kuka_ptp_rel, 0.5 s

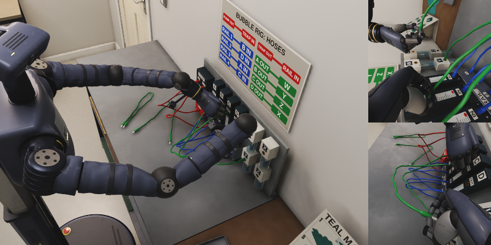R joints 69 17 -37 49 65 -101 -50, 640 -186 218, -22 -20 -95, 26 93 -26, 0, tips 17 36 106, 19 55 108, 7 45 63, -10 43 56, -22 42 51. L joints 64 17 -59 74 53 -46 -54, 723 0 235, 73 5 -68, -7 100 0, 0, tips 15 -36 124, 16 -58 125, 7 -44 70, -10 -40 61, -22 -40 55. Torso joints 790. Base. Camera 229 -844 1157, 26 66 -71, 93 -36 0

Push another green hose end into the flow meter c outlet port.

R: PTP_REL {A1 0.05, A2 -0.06, A3 -0.02, A4 -0.13, A5 -0.03, A6 0.02, A7 -0.03}
L: PTP_REL {A1 0.47, A2 2.19, A3 0.73, A4 7.81, A5 -2.31, A6 -4.71, A7 5.51}
L: GRIP(12.0)
L: SET_thumb({thumb_x 0.0, thumb_y 0.6, thumb_z -0.5})
L: SET_index({index_x -0.1, index_y -0.5, index_z -0.4})
L: SET_ring({ring_x 0.1, ring_y 0.0, ring_z 2.3})
L: SET_little({little_x 0.1, little_y -0.4, little_z 2.4})
